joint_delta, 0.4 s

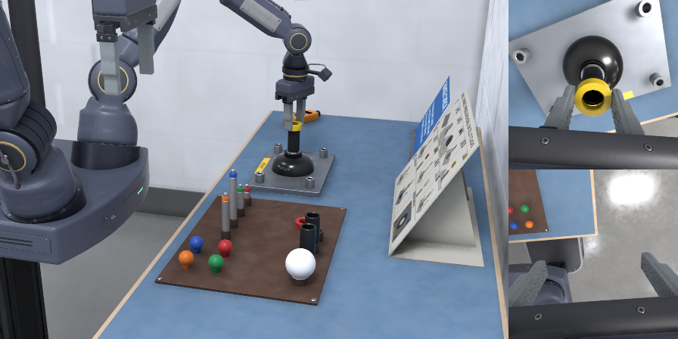R joints -6 2 -11 70 -20 106 -11, 366 -375 1229, 0 0 -100, 0 -100 0, 110. L joints 26 29 -3 88 -20 55 -43, 452 451 902, 0 0 -100, -42 -91 0, 41. Torso joints 500. Base. Camera 774 -1291 1482, -22 90 -37, 97 24 1

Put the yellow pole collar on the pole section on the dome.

L501505499501499494501522 B500500500
